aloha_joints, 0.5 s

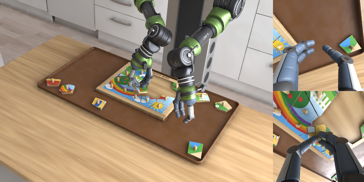R joints -47 -1 82 -39 -82 -87, 370 -2 75, -4 0 -100, -77 64 2, 1, tips 0 -11 145, 12 8 147, -12 6 147. L joints -7 -4 84 -39 -65 -105, 453 238 70, -2 0 -100, 56 83 -1, 20, tips 0 19 145, 12 -18 146, -12 -18 146. Torso joints 779. Base. Camera 1420 594 963, -68 -40 -61, -53 85 4
[-0.120, -0.078, 1.464, -0.677, -1.136, -1.834, 0.16, 0.000, 0.019, 0.145, 0.012, -0.018, 0.146, -0.012, -0.018, 0.146, -0.828, -0.026, 1.427, -0.683, -1.428, -1.516, 0.01, 0.000, -0.011, 0.145, 0.012, 0.008, 0.147, -0.012, 0.006, 0.147, 0.779, 0.000, 0.000, 0.000]

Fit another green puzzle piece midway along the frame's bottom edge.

[0.089, 0.297, 0.966, -0.709, -1.389, -1.311, 0.16, 0.000, 0.018, 0.145, 0.012, -0.018, 0.147, -0.012, -0.019, 0.146, -1.110, -0.026, 1.385, -0.633, -1.115, -1.819, 0.00, 0.000, -0.009, 0.145, 0.012, 0.007, 0.146, -0.012, 0.004, 0.146, 0.779, 0.000, 0.000, 0.000]
